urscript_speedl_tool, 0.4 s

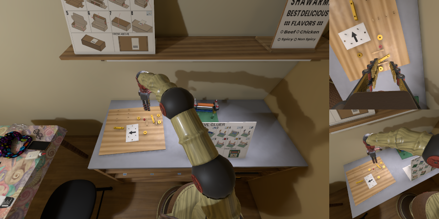R -128 742 605, 0 100 1, 18 -1 98, 36. Base. Camera 931, 0 79 61, 100 0 0

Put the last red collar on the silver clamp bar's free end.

speedl(in_tool([0.097, -0.039, 0.117, 0.00, 0.00, 0.05]), a=5)
rq_move(186)
set_base([0.000, 0.000, 0.000])
